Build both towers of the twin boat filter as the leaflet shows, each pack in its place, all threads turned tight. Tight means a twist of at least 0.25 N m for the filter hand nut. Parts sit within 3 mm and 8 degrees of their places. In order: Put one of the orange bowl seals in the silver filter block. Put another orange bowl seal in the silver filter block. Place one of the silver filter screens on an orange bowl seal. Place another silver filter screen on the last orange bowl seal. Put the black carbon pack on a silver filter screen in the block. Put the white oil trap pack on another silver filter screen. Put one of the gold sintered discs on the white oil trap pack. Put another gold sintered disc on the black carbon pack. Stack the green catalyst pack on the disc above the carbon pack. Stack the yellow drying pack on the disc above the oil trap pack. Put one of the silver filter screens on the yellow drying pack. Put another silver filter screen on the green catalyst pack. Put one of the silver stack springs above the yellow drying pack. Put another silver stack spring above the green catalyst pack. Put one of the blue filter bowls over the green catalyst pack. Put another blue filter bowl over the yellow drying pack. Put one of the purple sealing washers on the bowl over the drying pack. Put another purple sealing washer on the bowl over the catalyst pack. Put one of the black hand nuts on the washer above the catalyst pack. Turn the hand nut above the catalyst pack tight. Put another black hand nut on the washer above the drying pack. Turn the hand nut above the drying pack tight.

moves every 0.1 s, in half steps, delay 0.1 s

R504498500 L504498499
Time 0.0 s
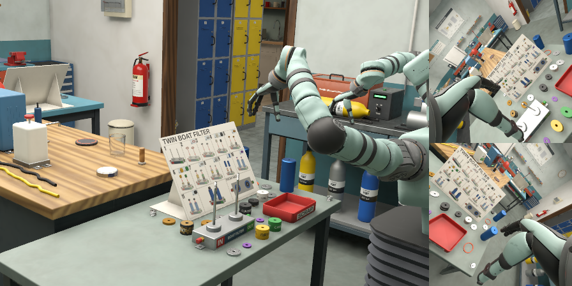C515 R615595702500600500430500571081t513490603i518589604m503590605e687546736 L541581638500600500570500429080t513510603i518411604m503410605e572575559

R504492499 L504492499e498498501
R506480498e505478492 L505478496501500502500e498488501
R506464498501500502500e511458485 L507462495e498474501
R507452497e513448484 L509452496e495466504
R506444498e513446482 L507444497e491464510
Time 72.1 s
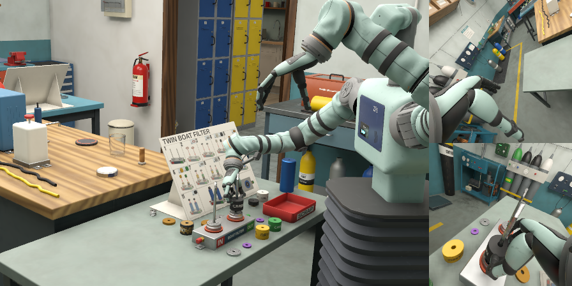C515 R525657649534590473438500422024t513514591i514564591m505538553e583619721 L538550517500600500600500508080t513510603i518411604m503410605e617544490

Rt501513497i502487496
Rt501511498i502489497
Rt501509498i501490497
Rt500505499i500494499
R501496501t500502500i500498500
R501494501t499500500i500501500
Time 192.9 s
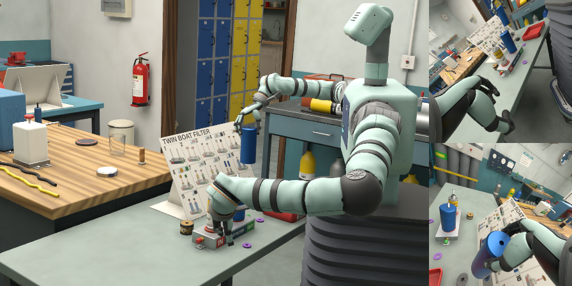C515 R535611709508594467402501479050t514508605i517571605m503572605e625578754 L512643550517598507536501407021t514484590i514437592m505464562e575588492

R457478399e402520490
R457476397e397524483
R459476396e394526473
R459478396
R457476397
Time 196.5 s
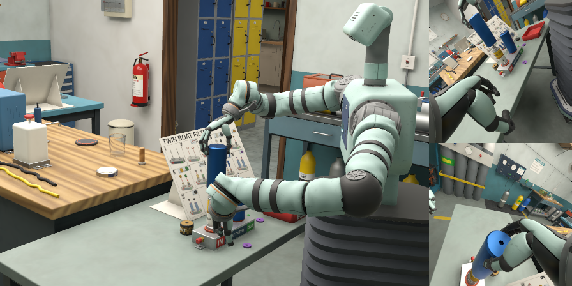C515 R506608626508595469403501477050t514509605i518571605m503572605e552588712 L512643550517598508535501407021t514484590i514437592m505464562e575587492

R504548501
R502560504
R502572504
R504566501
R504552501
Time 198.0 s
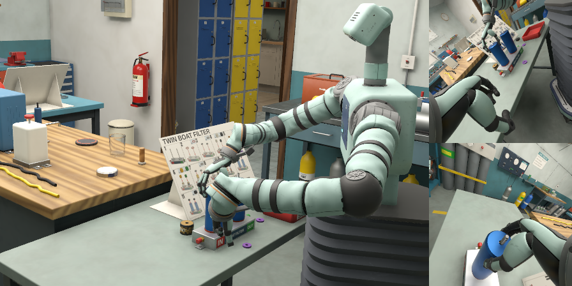C515 R507641626508595469403501477050t514509605i518571605m503572605e562608711 L512643550517598508536501407021t514484590i514437592m505464562e575588492

Rt500507500i500495500m500497500
R502492502t500499500i500501500m500501500
R502488504t500499500i500501500m500501500
R501476510t501499500i500502500m500502500
R498466518t500499500i500502500m500502500
R494456535t500494500i500505500m500505500
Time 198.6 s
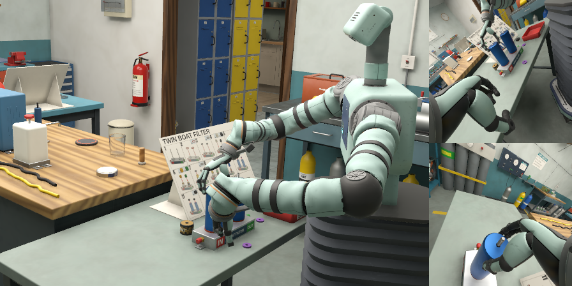C515 R506637627508595469403501477056t514505605i518574606m503574605e561606712 L512643550517598508536501407021t514484590i514437592m505464562e575588492

R492452547t499491500i500509500m500509500
R492462547t499493500i500506500m500506500
R493474541m500502500
R497484525i499499500
Rt500501500
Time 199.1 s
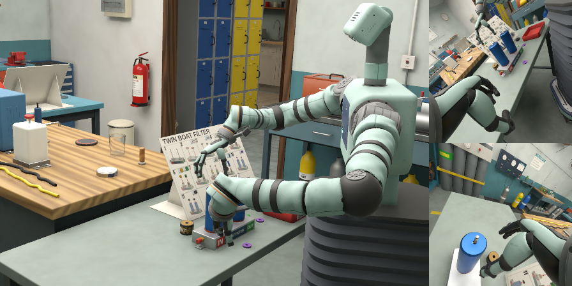C515 R504628638508595469403500477071t513497605i518581606m503581605e562600719 L512643550517598508535501407021t514484590i514437592m505464562e575588492

hold
hold
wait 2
Rt500499500i500501500m500495499
Rt500496500i498504500m500477493
Rt500493499i497507499m501464478
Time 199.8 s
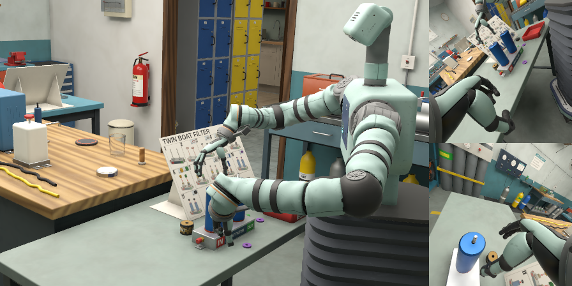C515 R504628638508595469403501477070t513498605i517581606m503579605e562599720 L512643550517598508536501407021t514484590i514437592m505464562e575588492

Rt500493498i496506498m502466465
Rt500495499m502479466
Rm501492480
hold
Rm500500497
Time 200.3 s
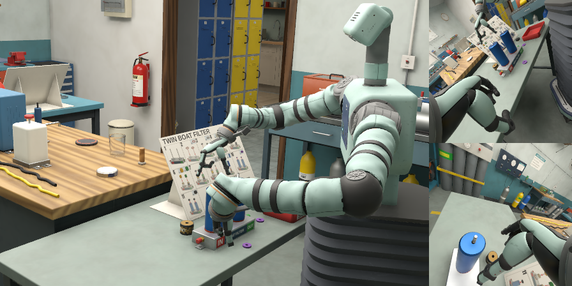C515 R504628638508595469403501477059t513489603i513586605m505537565e562599720 L512643550517598508536501407021t514484590i514437592m505464562e575588492

hold
Rm500500499
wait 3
R527492489t500509500i500495499
R553488473498502500500t500513497i500489492
R575490458496504500500t500515490i500488490
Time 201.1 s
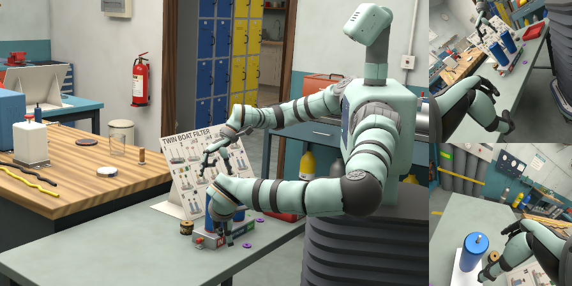C515 R507627636508595469403500478052t513494604i513582605m505537563e562599720 L512643550517598508536501407021t514484590i514437592m505464562e575588492

R589498451496506499500t500513487i500490487
R590520448496506499500t500510490i500492492
R581544454496504499500t500503499i500497499m500500499
R559572469494504499500t500498500i500500499m500500499
R536592481494506499500t500503498i500498499m501500500
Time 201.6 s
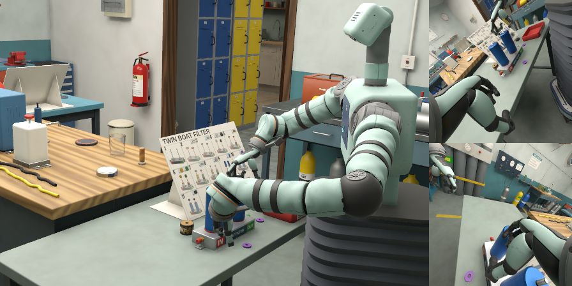C515 R529634623506593464402500482029t513511593i513568593m505537562e564608715 L512643550517598508535501407021t514484590i514437592m505464562e575588492

R519604494494506499500t500511496i501491497m500500499
R508608501496504499500t500500499i500498500m500500501
R504606501496504500500t500501500i500499500
R502600502494506501500t500497500i499503500m500500501e539534493
R502582504i500502500e528522495
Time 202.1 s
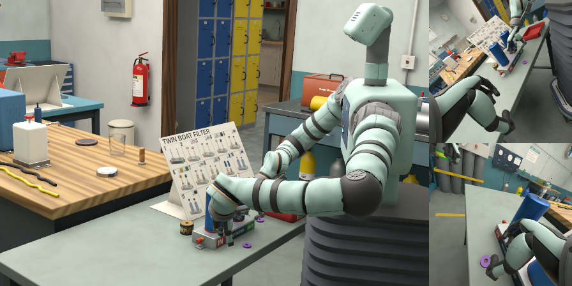C515 R532663621506591460401501488024t513514591i513564591m505537563e578624712 L512643550517598508536501407021t514484590i514437592m505464562e575588492

R502558504498502500500e519516494
R500530504e509508495
hold
hold
hold
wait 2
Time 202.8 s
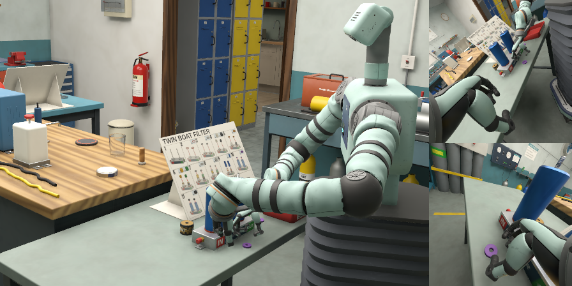C515 R532674622505591458401500489025t513513590i513565591m505537563e583627711 L512643550517598508536501407021t514484590i514437592m505464562e575588492

R500496500
hold
R500498502
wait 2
R503512496
R507524489
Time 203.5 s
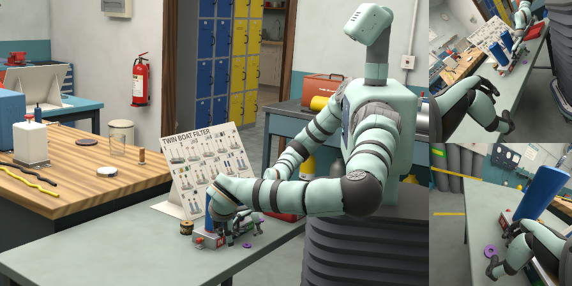C515 R532674621505591458401500489025t513513590i513565591m505537563e583627711 L512643550517598508536501407021t514484590i514437592m505464562e575588492

R507524489
R503518494
R504508498
hold
hold
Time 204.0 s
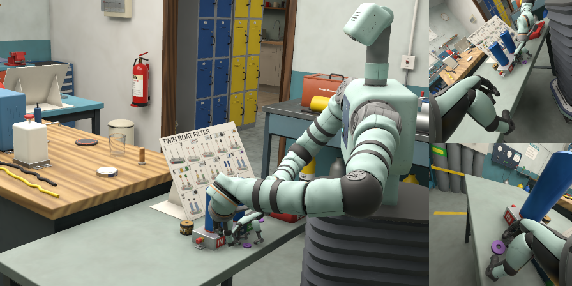C515 R533680619505591458401500489025t513513590i513565591m505537563e584630708 L512643550517598508536501407021t514484590i514437592m505464562e575588492

hold
R500500502t500504500i500495500
R500502502
R502502500i501495500
Rt501502500i501495500
R502500502t501502500i501495500
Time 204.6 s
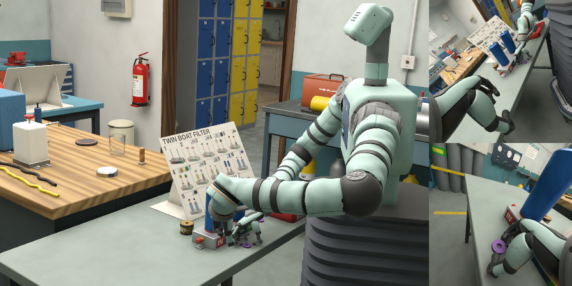C515 R533680619505591458401500489019t513517590i514560591m505537563e584630708 L512643550517598508536501407021t514484590i514437592m505464562e575588492

Ri500496500
Rt500503500i500496500
Rt500504500i500496500
R502492502t500501500i500499500
R502486502t500505499i501495498m500500498
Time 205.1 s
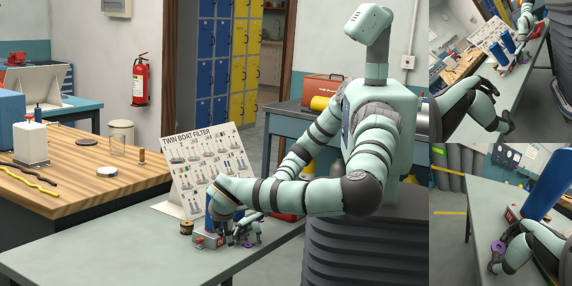C515 R533680619505591458401500489014t514520591i514555592m505537563e584630708 L512643550517598508536501407021t514484590i514437592m505464562e575588492

R500468502t501509497i502491496m500500497
R498450502t501510496i502490495e485486510
R495432505t501510496m500500497e477480513
R493418505t500506497i501493497e473476513
R491412505t500508497i501491497m500500497e469472512
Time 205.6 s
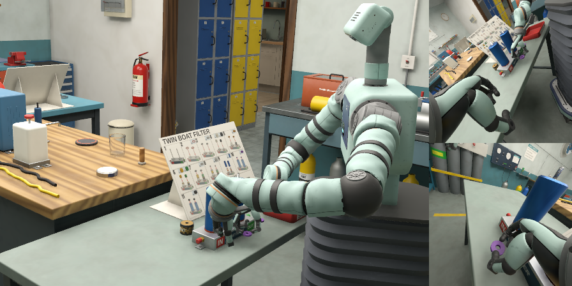C515 R532668620505591458401500489013t515520591i515555592m505537559e582627710 L512643550517598508536501407021t514484590i514437592m505464562e575588492

R489412507t500509496i501490496e467470512
R489412507t500510496m500500497e467468510
R487412508t500511495i502488494e465466508
R483412510m500500498e463460507
R479416513m500500498e461456509
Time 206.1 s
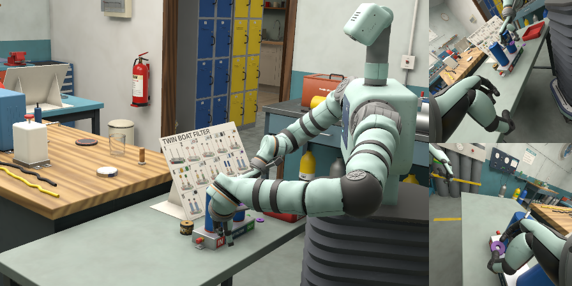C515 R528644622505591458401500489013t514521591i514555592m505537555e573619713 L512643550517598508536501407021t514484590i514437592m505464562e575588492

R470422518t500510496i502489495m500501498
R459430523t500506497i502492496
R443446531t500505497i501493497
R434468536
R438488534
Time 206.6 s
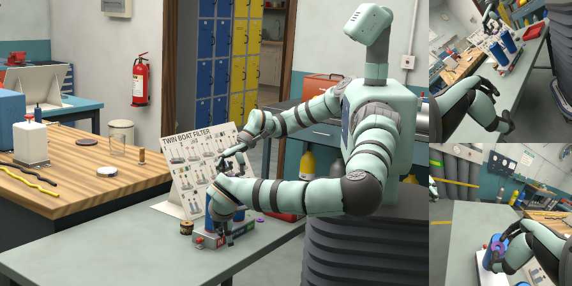C515 R515627627505591458401501489013t515521591i514555592m505538553e564606716 L512643550517598508536501407021t514484590i514437592m505464562e575588492

R449502529
R470504518
R487502510
hold
hold
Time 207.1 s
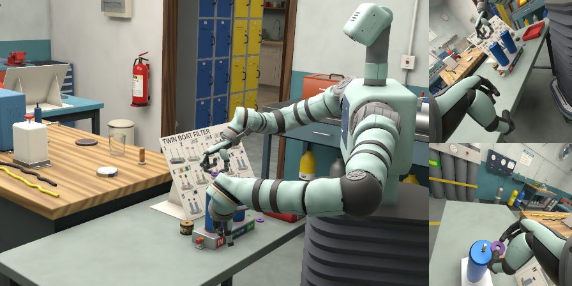C515 R505627632505591458401501489013t515521591i514555592m505538553e563603717 L512643550517598508536501407021t514484590i514437592m505464562e575588492

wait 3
R504498501
hold
hold
R503496490496500502500
R505496479492500503500
R505498477490500501500
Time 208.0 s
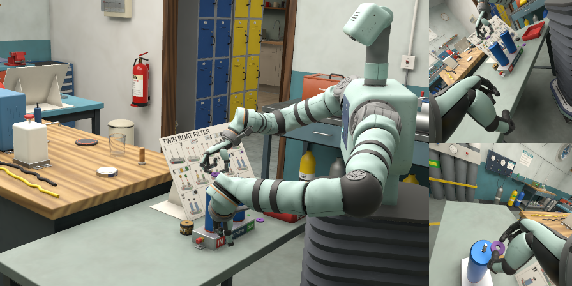C515 R506627631504590457401500489013t515521591i514555592m505538553e563604717 L512643550517598508536501407021t514484590i514437592m505464562e575588492

R505500477492500501500
R504504485
R503508494496500500500
R502510500
R502510502
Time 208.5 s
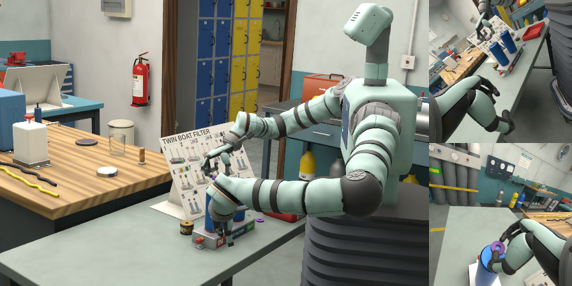C515 R506629626504588452401498489013t515521591i514555592m505538553e563607714 L512643550517598508536501407021t514484590i514437592m505464562e575588492

R502512502500500502500
R502514502t498505498
R502518502
R502522502
R502514502
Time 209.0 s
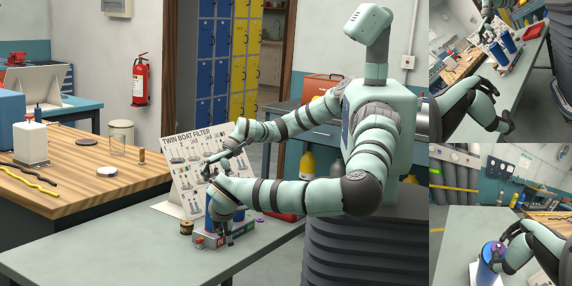C515 R506633626503588452401498489013t514521591i514555592m505538553e565610714 L512643550517598508536501407021t514484590i514437592m505464562e575588492

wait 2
Rt500504498i501495498
R502496502t500501499i500498499
R502494502t500499500i500501500
R502488504t500498500
R502478518t500497500i500502500
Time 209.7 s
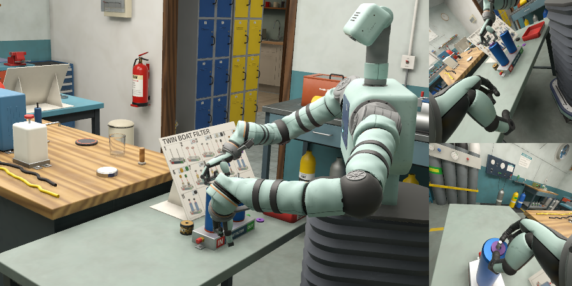C515 R506635626503588452401498489014t513521591i514556592m505538553e566611713 L512643550517598508536501407021t514484590i514437592m505464562e575588492

R500470534t499494500i499507499m500499503
R499466559t500493500i499510499m500499506
R500466581t500495499i499507499m500499506
R507468592m500500505
R516474595i500501500m500500504
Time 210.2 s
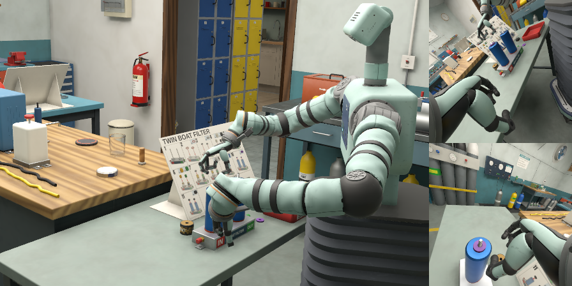C515 R506628638503588452401498489025t513513591i513565591m505537558e569605723 L512643550517598508536501407021t514484590i514437592m505464562e575588492

R533498589
R548522577
R560544559502506498500t500501500
R566558544502514498500
R566566532502520500500
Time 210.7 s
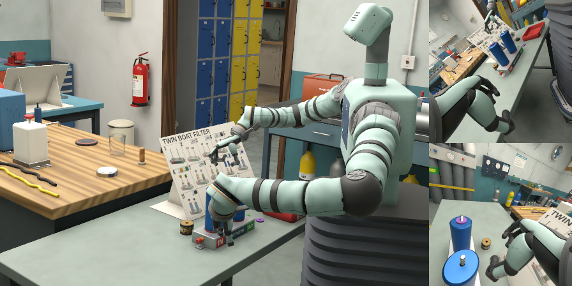C515 R515631660502588452400498491026t513513590i513566591m505536562e586601739 L512643550517598508536501407021t514484590i514437592m505464562e575588492

R568572526504526500500
R569574522504528498500
R567574518504528498500
R566574516504528498500
R564574516504530498500
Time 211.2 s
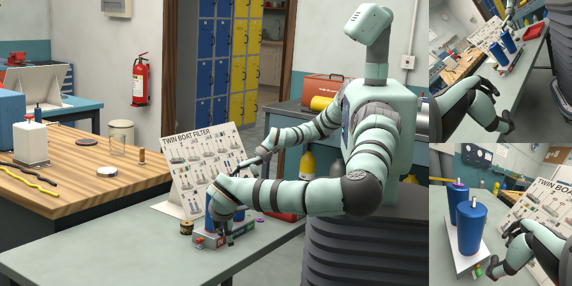C515 R533651668492589455401499515025t513513590i513566591m505536562e609614740 L512643550517598508536501407021t514484590i514437592m505464562e575588492

R560574515504528498500
R554572511504526498500
R537560507504520500500
R521544505502512500500e527518476
R508524503502506500500e509506491
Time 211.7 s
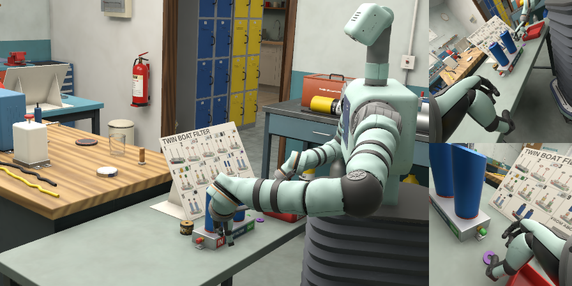C515 R547671671484590460407500538025t513513590i513566591m505536562e631625730 L512643550517598508536501407021t514484590i514437592m505464562e574588492

hold
hold
hold
R501510494
R499524488
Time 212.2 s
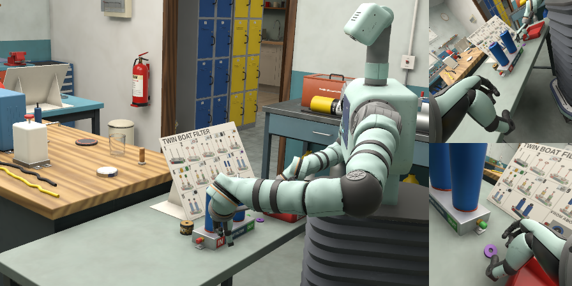C515 R548674672483591462409500540025t513513590i513566591m505536562e632626729 L512643550517598508535501407021t514484590i514437592m505464562e574588492

R497524488
R497518492
hold
R502500500
hold
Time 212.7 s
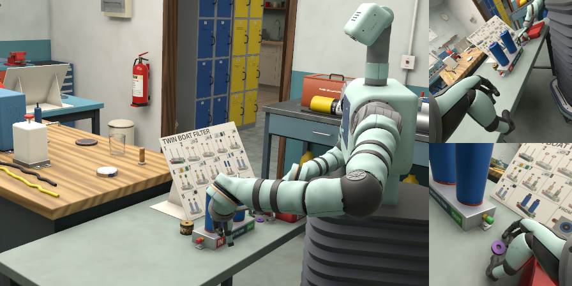C515 R547680669483591462409500540025t513513590i513566591m505536562e631629725 L512643550517598508536501407021t514484590i514437592m505464562e575588492

hold
R502498502t500502500i500497500
R502500502t501504500i501495500
R502502502
R502502500i501495500
Ri500495500
R502500502t500502500i500495500
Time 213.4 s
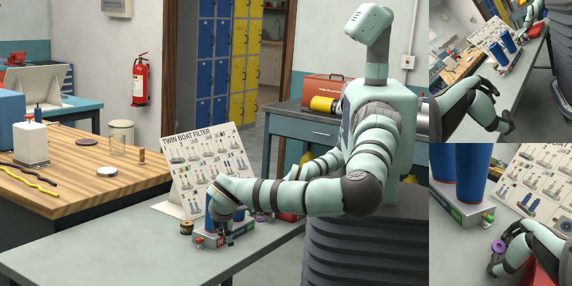C515 R547680669483591462409500540019t514517590i514560591m505536562e631629725 L512643550517598508536501407021t514484590i514437592m505464562e575588492

Rt500503500i500495500
R502496500t500504500i500495500
R500492500t500501500i500499500
R500486502t500503499i501496498
R498468502500498500500t501507497i502493496m500500497
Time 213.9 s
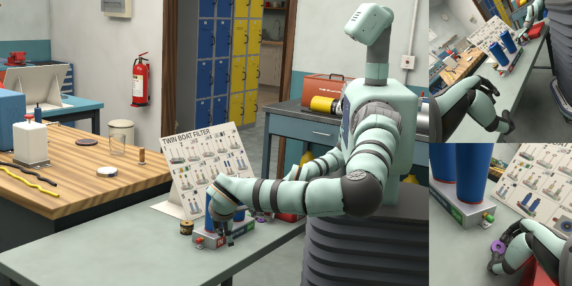C515 R547680669483591462409500540014t514519591i514555592m505536562e631629725 L512643550517598508536501407021t514484590i514437592m505464562e575588492

R490448503500494500500t501510496i502490495
R477432509500486500500t500508497i501491496e459470541
R467422512500480500500t499504498i500494497m500500497e440454556
R459418513498478500500t500505498i501493497
R457418513498476500500t500506497i501492496m500500497
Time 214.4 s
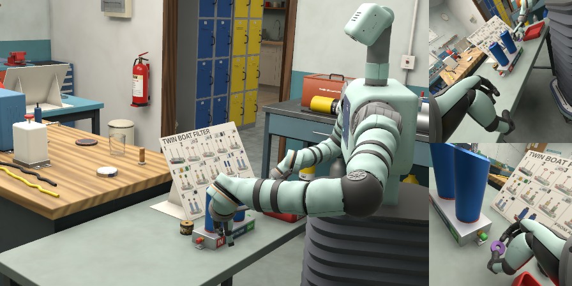C515 R542666670486591461405500532013t514521591i514555592m505537558e624623733 L512643550517598508536501407021t514484590i514437592m505464562e575588492

R457418509500476500500t500507497i502491496m500500497
R458418501500478500500t500508496i502490495
R460418487500478500500t500507496i502491496m500500498
R464420472500476500500t500506497i501492497m500501498
R468428456498476500500t500504497i501493497
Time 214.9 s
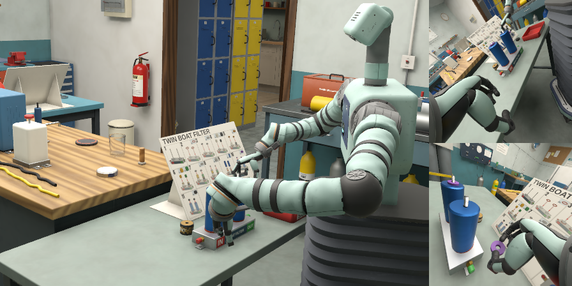C515 R531644671495591458401500511013t515521591i515555592m505537554e605608743 L512643550517598507536501407021t514484590i514437592m505464562e575588492

R475434445498478500500t500506497i501492496
R483446444500480500500i501491496
R490460451500484500500t500508496i502490495
R494474468
R500488486498496500500t499507497i501491496
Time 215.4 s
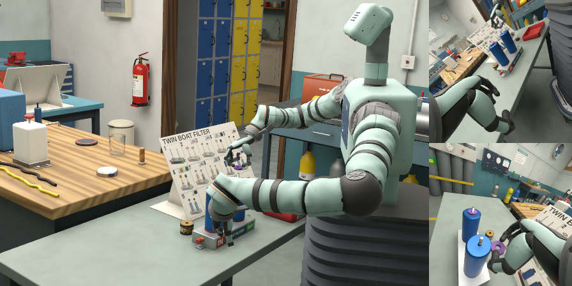C515 R524629657504591458400500491013t515521591i515555592m505538553e587602739 L512643550517598507535501407021t514484590i514437592m505464562e575588492

R502494498t499505497i501492496
Rt499502498i500495498
hold
hold
R503498490494500499500
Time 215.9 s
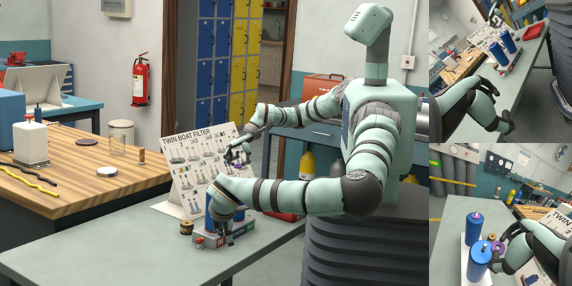C515 R524627655504591458401500489013t515521591i514556592m505538553e585602738 L512643550517598508536501407021t514484590i514437592m505464562e575588492

R505498477488500500500
R505500475488500500500
R503502479490500499500
R504506485492500499500
R503508494
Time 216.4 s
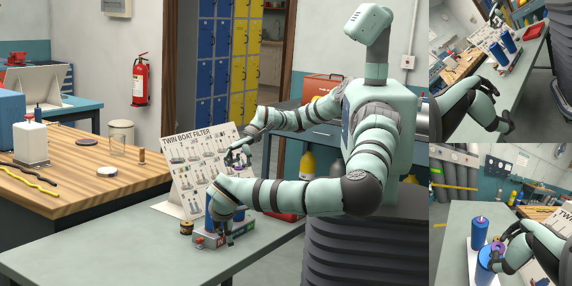C515 R524628650505587451401500489013t515521591i514556592m505538553e585605736 L512643550517598508536501407021t514484590i514437592m505464562e575588492

R502510500498500500500
R502512500
R502512500
R502512502
R502518502
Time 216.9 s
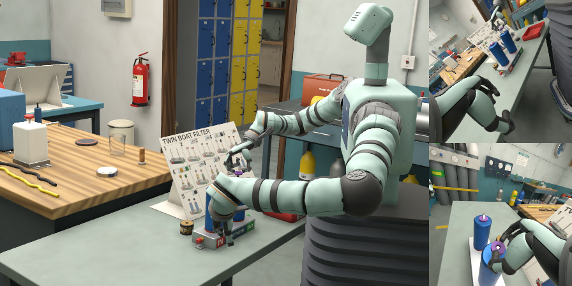C515 R524631649506586449401500489013t515521591i514556592m505538553e586608735 L512643550517598508536501407021t514484590i514437592m505464562e575588492

R502524502
R502516502
hold
hold
hold
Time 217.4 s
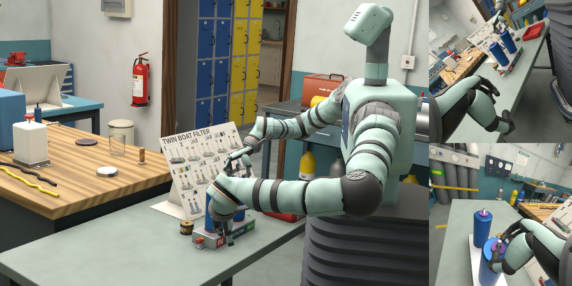C515 R524636649506586449401500489013t515521591i514556592m505538553e588610734 L512643550517598508536501407021t514484590i514437592m505464562e575588492

R502496500t499501499i500497499
Rt500500501i500499500
R502494502t500499500i500501500
R502490504t500498500i500502500
R501482510t500497500i500504500
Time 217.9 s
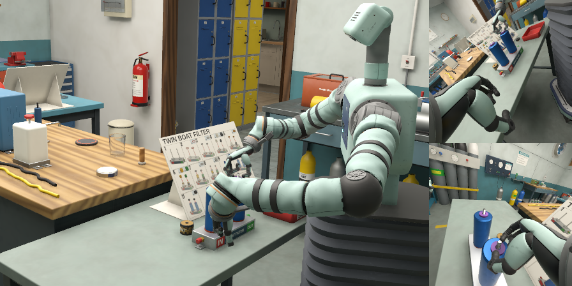C515 R524635649506586449401500489014t514520591i514556592m505538553e588610734 L512643550517598508536501407021t514484590i514437592m505464562e575588492

R501476522t499492500i499509499m500499504
R499474536t499494500m500500505
R498472549m500500506
R498476547m500500505
R499482538m500499504
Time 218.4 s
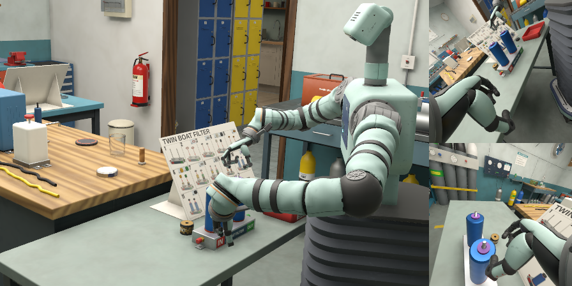C515 R523629657505586449401500489026t514513591i513565591m505537559e590604740 L512643550517598508536501407021t514484590i514437592m505464562e575588492

R499490522
Rm500500502
hold
hold
hold
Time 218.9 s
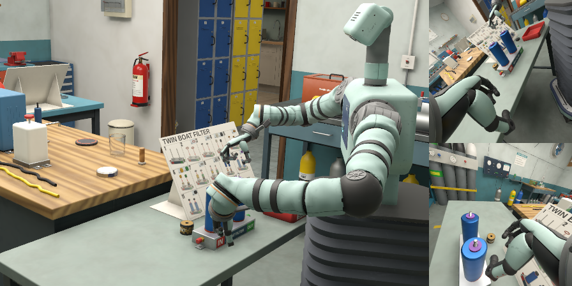C515 R523628661506586449401500489026t513513591i513565591m505537563e592600743 L512643550517598508536501407021t514484590i514437592m505464562e575588492

hold
Rt500499503i500503505m500500504
Rt501493509i500510511m499501517
Rt501485512i502518512m498519534
Rt501480509i503519507m498546537
Rt500484504i504511502m499545524
Rt499491500i503504500m500534507
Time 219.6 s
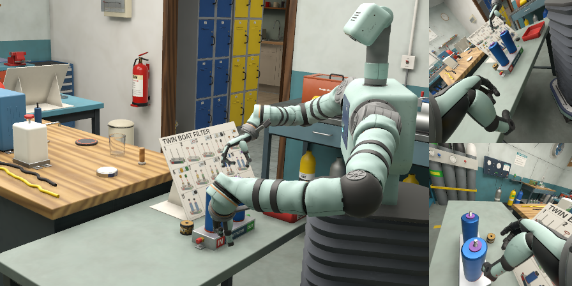C515 R523628661506586449401500489059t515498604i515585604m503554598e592600743 L512643550517598508536501407021t514484590i514437592m505464562e575588492

Rt498497499m500516500
hold
hold
R509496527504502500500t500507501i500497501m500498500
R515494557508504501500t500512501i500492501m500492500
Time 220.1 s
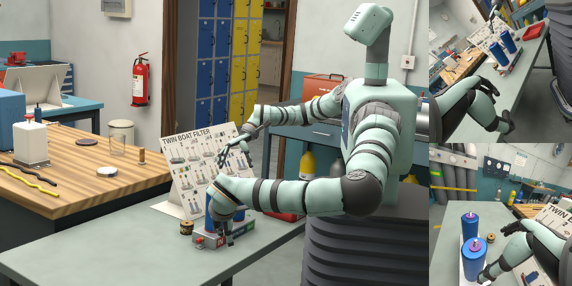C515 R523628661506586449401500489081t513490603i517589604m503589606e592600743 L512643550517598508536501407021t514484590i514437592m505464562e575588492

R522492580512506502500t500515501i500488501m500489500
R524492596514508502500t500508500i500489500m500489500
R525492604516508500500t500506500i500491500m500490500
R525492604518508500500t500506500i500499500m500499500
R525492604518508500500t500512500i500495500m500498500
